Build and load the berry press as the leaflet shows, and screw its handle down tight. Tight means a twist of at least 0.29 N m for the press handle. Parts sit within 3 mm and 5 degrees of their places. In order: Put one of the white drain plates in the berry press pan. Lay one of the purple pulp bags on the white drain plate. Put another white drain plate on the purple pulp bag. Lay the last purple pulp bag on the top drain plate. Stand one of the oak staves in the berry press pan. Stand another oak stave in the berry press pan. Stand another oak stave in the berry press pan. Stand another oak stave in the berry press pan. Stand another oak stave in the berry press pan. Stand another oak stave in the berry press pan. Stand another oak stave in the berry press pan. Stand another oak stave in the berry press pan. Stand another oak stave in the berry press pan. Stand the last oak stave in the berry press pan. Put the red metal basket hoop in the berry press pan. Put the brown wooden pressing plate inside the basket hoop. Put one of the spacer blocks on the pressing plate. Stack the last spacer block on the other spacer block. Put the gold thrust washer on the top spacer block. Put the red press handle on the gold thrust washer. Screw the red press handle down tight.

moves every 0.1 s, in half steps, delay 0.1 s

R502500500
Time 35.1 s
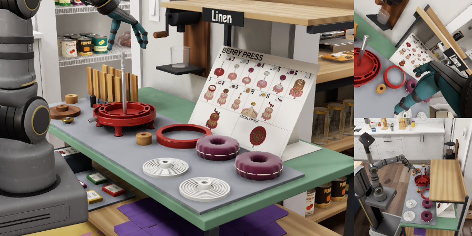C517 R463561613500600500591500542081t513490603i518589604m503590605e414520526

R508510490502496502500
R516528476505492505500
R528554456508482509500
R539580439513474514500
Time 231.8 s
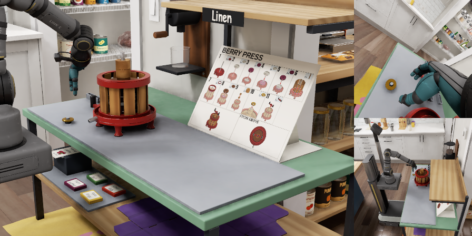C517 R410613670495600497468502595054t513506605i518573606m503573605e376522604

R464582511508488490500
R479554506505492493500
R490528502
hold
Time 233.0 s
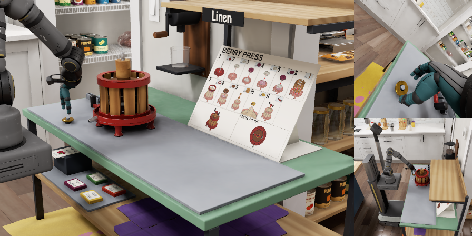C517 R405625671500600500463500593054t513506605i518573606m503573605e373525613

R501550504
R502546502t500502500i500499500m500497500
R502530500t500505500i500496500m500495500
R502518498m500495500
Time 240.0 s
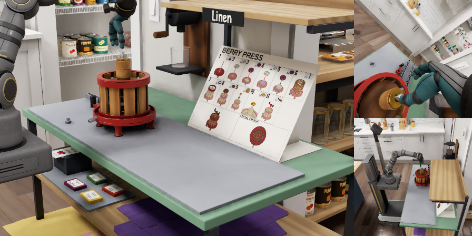C517 R449568668504600501455501589054t512506605i518573605m503573606e388530621

R483520528
hold
hold
hold
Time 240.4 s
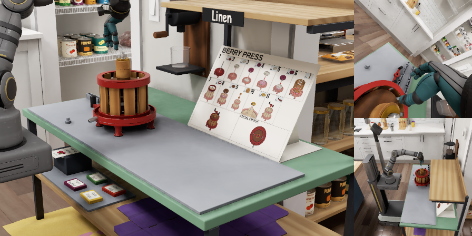C517 R446571673504600501455501589054t512506605i518573605m503573606e386530622

hold
B500504500
B500516500
B500533501
B500547501
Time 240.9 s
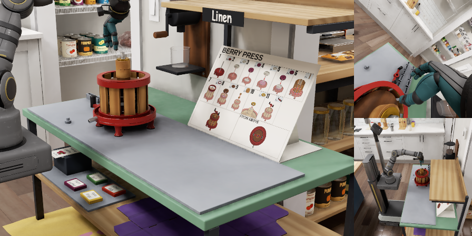C517 R444571675503600501455501589054t512506605i518573605m503573606e383530626

B500554501
B500553501
B500545501
B500530501
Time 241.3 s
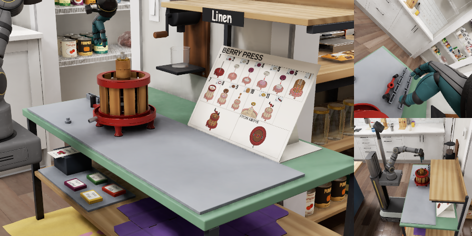C517 R430571693504600501454501589054t512506605i518573605m503573606e371530643

hold
hold
hold
hold
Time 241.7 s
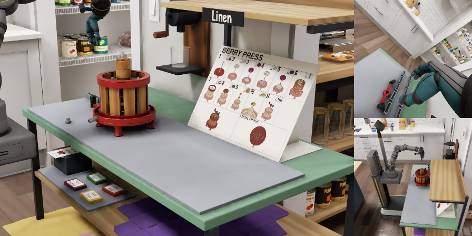C517 R428571696504600501454501589054t512506605i518573605m503573606e369530645

hold
hold
hold
R498520509496498501500t500504500i500496500m500496500
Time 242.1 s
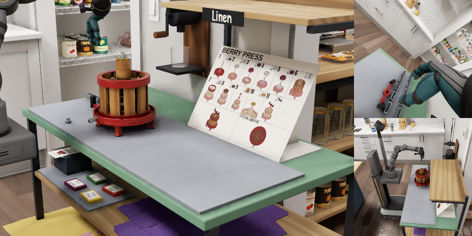C517 R428571697504600501454501589054t512506605i518573605m503573606e369530645

R492544522490494500500t500505500i500495500m500495500
R487580539482490500500i500495500m500495500
R484606552477488498500t500504500i500495500m500495500
R482622561475486499500t500504500i500495500m500495500e505556568
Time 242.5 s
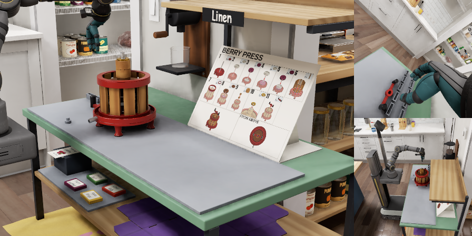C517 R426581702504600493450508586044t513511605i518567605m504567606e369534651

R480628563473486499500t500504500i500497500
R480630565473486499500t500502500
R480630565471486500500t500507499i500496499m500497499
R482624563473486499500t500501500i500499500m500499500
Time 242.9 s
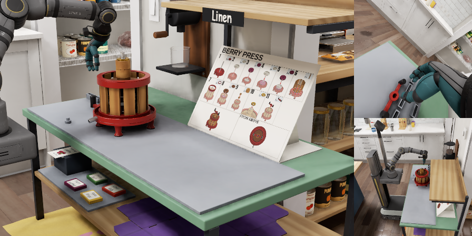C517 R422602712506597477444522580036t513515604i518563605m504563605e371545662

R481612559476486501500i500501500m500501500
R485590546482490500500m500501500
R488566533488492500500t500499500
R495536517494496499500
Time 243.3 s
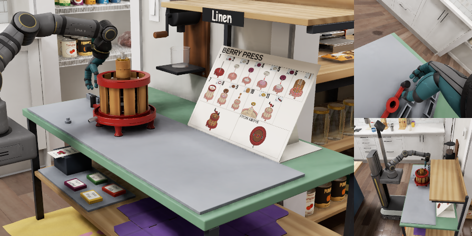C517 R420619720507594466438532572036t513515605i518564605m504563605e376558669

hold
hold
hold
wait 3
R500520500e495512507
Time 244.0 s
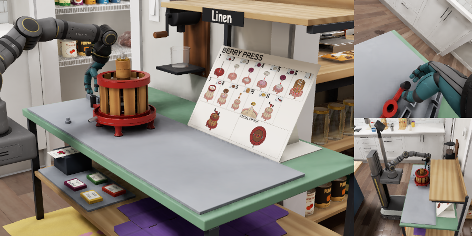C517 R419621721508593465438532571036t513515604i518564605m504563605e376560670

R500540500e496520511
R500550500
R502544498t500503500i500498500m500497500
R502528498t500505500i500496500m500495500
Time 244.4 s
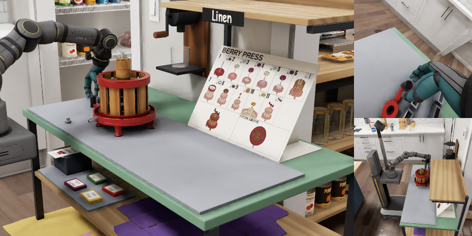C517 R419627722508593464438532571036t513515604i518564605m504563605e376563671

R502516498t500505500i500496500
Rt500505500i500496500m500495500
Rt500504500i500496500m500495500
Rt500504500i500496500m500495500
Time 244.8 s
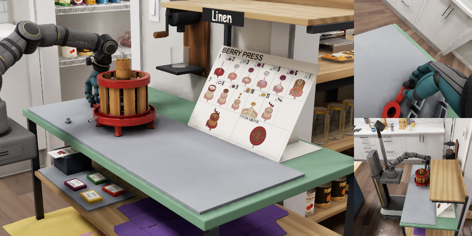C517 R419630721508593465438532571025t513521604i518559605m504557605e376564671

R500498500t500504500i500496500m500495500
Rt500504500i500496500m500501500
Rt500501500i500501500m500499500
Rt500507498i500497499m500497499
Rt501512496i500493498m500495498
Rt501510497
Rt501511497m500495498
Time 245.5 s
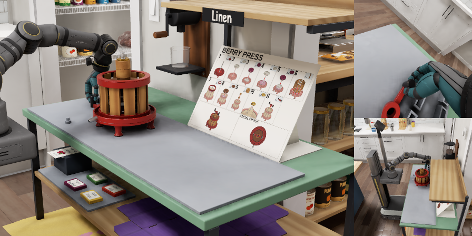C517 R419630722508593465438532571018t513524604i518555605m503554605e376564671

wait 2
R498496498
R489490498
R475488497
R456488496
R450494496
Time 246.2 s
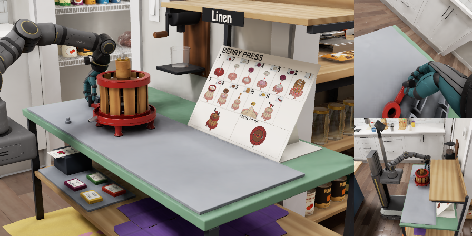C517 R416629721508593465438532572018t512524604i518555605m503554605e373561671

R460500496t502513496i499493498
R477506496t501507498i500496499m500497499
R489506498t500499500i501500500m500500501
Ri500501500m500501500
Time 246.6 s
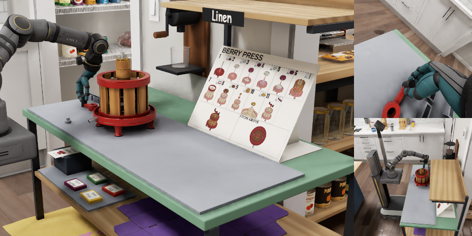C517 R411629721508593465438532572019t512524604i518555605m503554605e368559671

Rt500498500i500502500m500502500
Rt500498500i500503500m500503500
Rt500498500i500503500m500504500
Rt501493500i500507500m500508500
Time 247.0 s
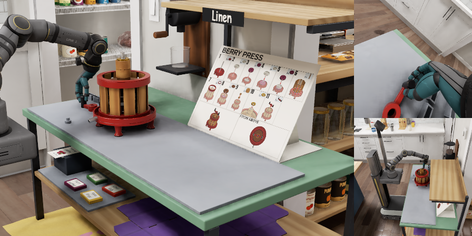C517 R410630721508593465438532571024t512521604i518558605m503557606e368559671

Rt501494500i499505500
hold
hold
hold
R502496500
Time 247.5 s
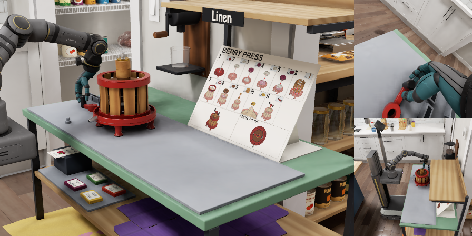C517 R410630721508593465438532571036t513515604i517563605m503564606e368559671

R499476506
R499452515500502500500t500497500i500503500m501502500
R498424521502510500500t500495500i500505500m501505500e496484493
R502406522504520497500i500505500
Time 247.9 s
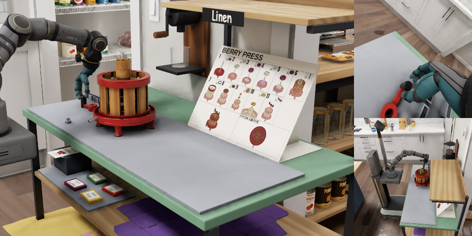C517 R410624723508593465439532572040t513513604i518566605m504566606e368557671

R504388522507532495500
R508378519509542494500
R509378515511546494500
R510390510511548494500
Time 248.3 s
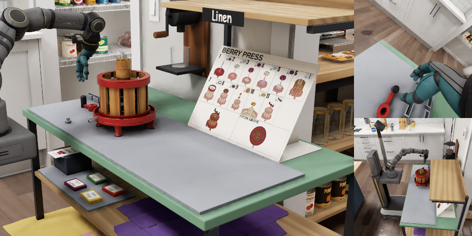C517 R411605727504595468456531585046t513510604i518569605m504569606e367551667

R509412502511548494500e473464479
R511434494511548494500
R511462484511548494500
R511484475511548494500
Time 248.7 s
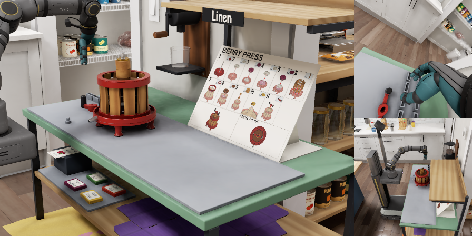C517 R412592727499596473482526595046t513510604i518569605m504569606e362544663

R510506467509546492500
R511518463509546492500
R511526463509546492500
R513532463511548494500e449486482
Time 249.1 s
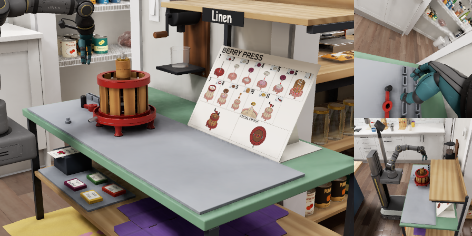C517 R413594722496598479510521597046t513510604i518569605m504569606e353539659

R513536465509548494500
R514540467509548492500
R515542471509548492500
R515546473511548492500
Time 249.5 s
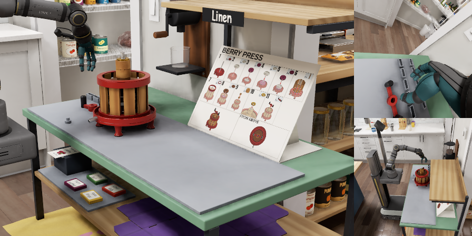C517 R415601717495599486537515592046t513510604i518569605m504569606e346538656

R515550475511548492500
R516554476511548492500
R516558478509546492500
R516558478509546494500e465532519
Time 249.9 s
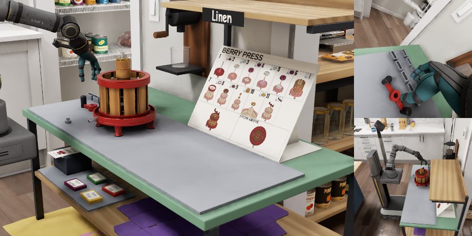C517 R418610713497600493561507579046t513510604i518569605m504569606e340540657

R516556478509544494500
R515550481509542494500
R511540485507534495500
R508530490505524495500
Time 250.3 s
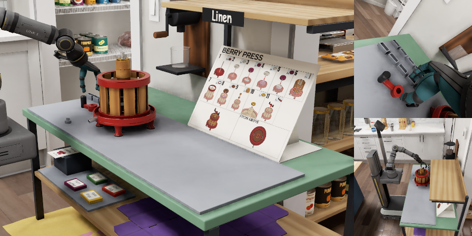C517 R420618710499600499578502562046t513510604i518569605m504569606e335546660

R505518493
hold
R504502497500502500500
hold
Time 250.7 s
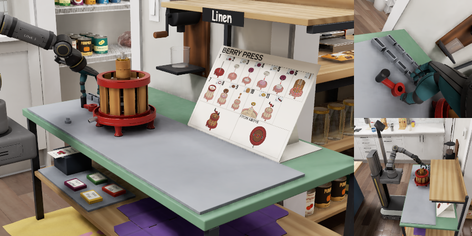C517 R421621709500600500582500558046t513510604i518569605m504569606e334547661

hold
hold
hold
R500518498
R500536500
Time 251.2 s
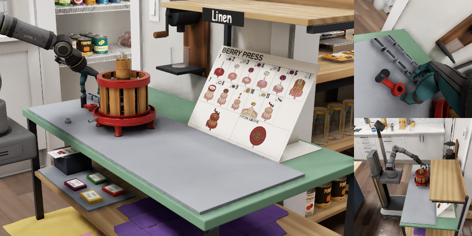C517 R421621710500600500582500558046t513510604i518569605m504569606e334547661

R500552498
R502556500
R502550498e513514514
R502540500t500504500i500497500m500497500
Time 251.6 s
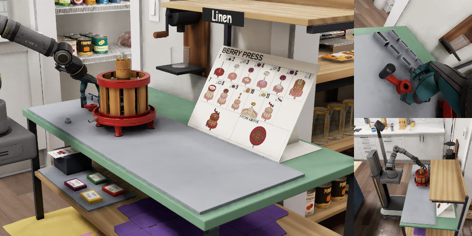C517 R420630709500600500582500558046t513510604i518569605m504569606e337549663

R502524500t500506500i500495500m500495500
R502512500t500506500i500495500m500495500
R502504500t500505500i500495500m500495500
Rt500504500i500496500m500495500
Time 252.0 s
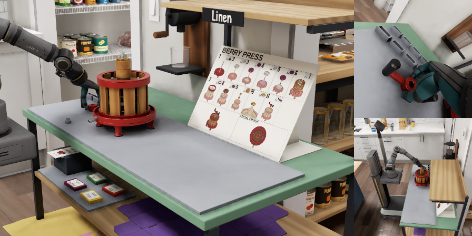C517 R421633710500600500582500558034t513516605i517563605m504563606e337550664

Rt500504500i500496500m500494500
Rt500504500i500496500m500494500
Rt500499500i500498500m500494500
Rt500504499m500499499
Rt501511498i500495499m500498498
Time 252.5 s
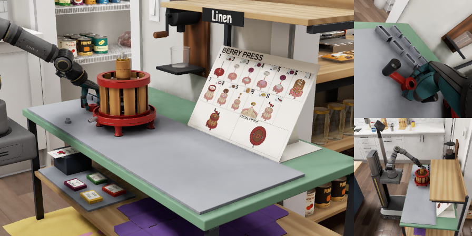C517 R421633710500600500582500558029t513518605i517560605m504558606e337550664

Rt501517496i500491498m500496498
Rt501517496i500491498m500495498
Ri500489497m500493498
R504486497
R505464497
R515434491t502516496
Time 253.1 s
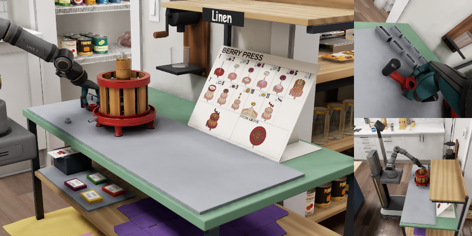C517 R421632709500600500582500558026t513520604i518559605m504557605e337549663

R527404484
R538384478500498500500e504470479
R547372472500496500500e510470480
R549368470
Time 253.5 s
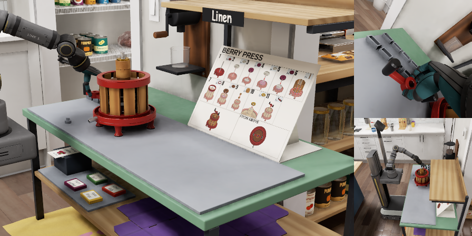C517 R426615707500600500581500559026t513519604i518559605m504557605e337545660

R551368469500496500500
R552370465
R553374459500496500500
R557380446e539470480
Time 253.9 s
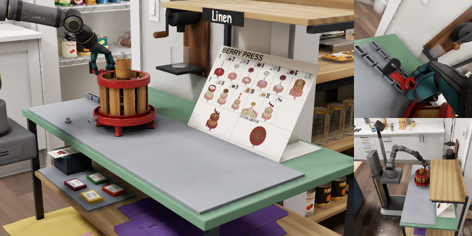C517 R434594701500600500580500560026t513519605i518559605m504557605e342539656

R558386433500496500500e542470477
R562396420e548470474
R562406412500496500500e553468469
R562418402500496500500e554466463
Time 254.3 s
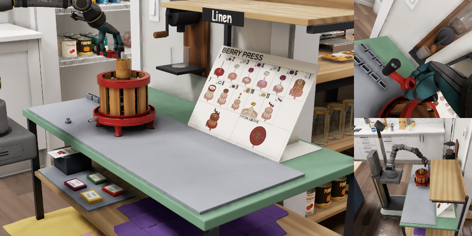C517 R444576690500600500579500562026t513519605i518559605m504557605e349534652

R560430392500494500500e553466459
R553448386500494500500e548468454
R544468385500492500500e539472451
R533486398
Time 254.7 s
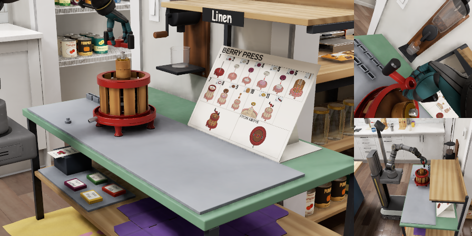C517 R453567672500600500576500564026t513519605i518559605m504557605e357529645

R521496422500494500500
R513500451
hold
R502500491
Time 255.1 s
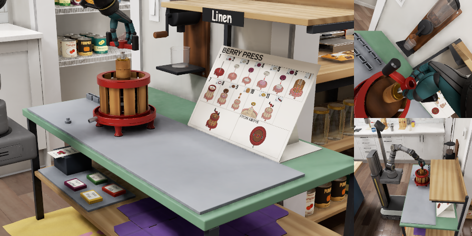C517 R455566661500600500575500566026t513519605i518559605m504557605e360526640

hold
hold
R502498500
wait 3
R500508498
R500518498
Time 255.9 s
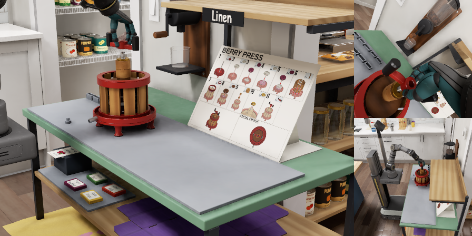C517 R455567661500600500575500566026t513519605i518559605m504557605e360526640

R500524498i499490498m500495499
R502522500
R502514500498500500500
hold
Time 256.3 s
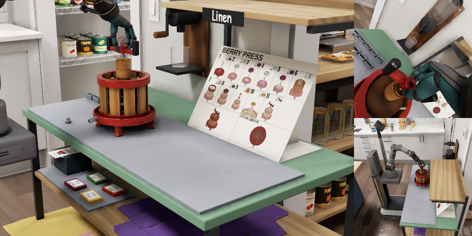C517 R455571661500600500575500566026t513520604i518559605m503557606e360526640

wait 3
Rt500508498i499495499m500497499
Rt500499500i500499500m500499500
Ri500501500m500501500
R502494498t500499500i500502500m500502500
R500474498t500498500i500502500m500503500
